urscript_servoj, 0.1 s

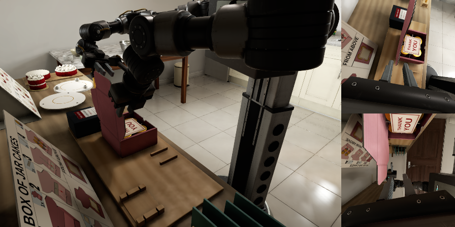R joints 79 35 -86 67 -54 64 16, 573 -136 273, -30 92 -27, -90 -37 -26, 26. L joints 93 41 -99 107 -48 4 -95, 552 133 232, 18 -55 -82, -95 -31 0, 26. Torso joints 777. Base. Camera 626 727 528, -31 -83 -46, -94 34 1
servoj([1.3848, 0.6065, -1.5079, 1.1657, -0.9413, 1.1098, 0.2781]) # right
rq_move(195) # right
servoj([1.6264, 0.7148, -1.7225, 1.8746, -0.8397, 0.0632, -1.6521]) # left
rq_move(194) # left
set_torso([0.777])
set_base([0.000, 0.000, 0.0000])

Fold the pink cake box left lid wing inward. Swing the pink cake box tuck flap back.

servoj([1.3696, 0.4097, -1.6406, 0.7486, -0.8173, 1.4967, 0.4683]) # right
servoj([1.6254, 0.7162, -1.7225, 1.8765, -0.8386, 0.0626, -1.6528]) # left
